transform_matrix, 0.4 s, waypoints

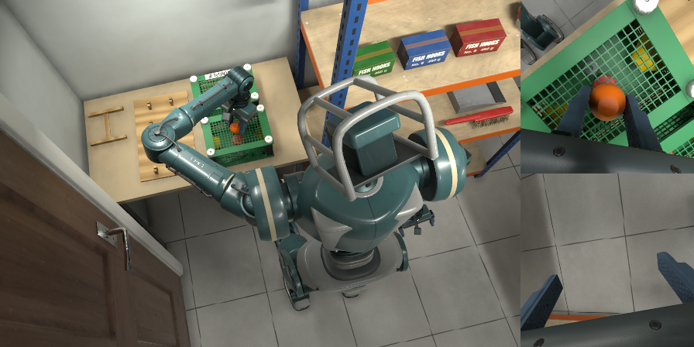R 56 -376 435, -29 -25 -92, -7 97 -24, 110. L 411 238 927, -16 20 -97, 76 65 1, 38. Base. Camera -309 253 2205, 39 -4 -92, -22 -97 -5
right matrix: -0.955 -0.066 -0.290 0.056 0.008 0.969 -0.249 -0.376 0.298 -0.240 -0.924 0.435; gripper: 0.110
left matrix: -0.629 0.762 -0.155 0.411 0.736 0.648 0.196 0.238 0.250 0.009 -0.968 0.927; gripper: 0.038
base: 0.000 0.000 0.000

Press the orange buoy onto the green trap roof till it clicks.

right matrix: -0.954 -0.067 -0.293 0.056 0.008 0.968 -0.249 -0.375 0.300 -0.240 -0.923 0.435
left matrix: -0.628 0.762 -0.159 0.410 0.738 0.648 0.189 0.238 0.247 0.002 -0.969 0.913; gripper: 0.029
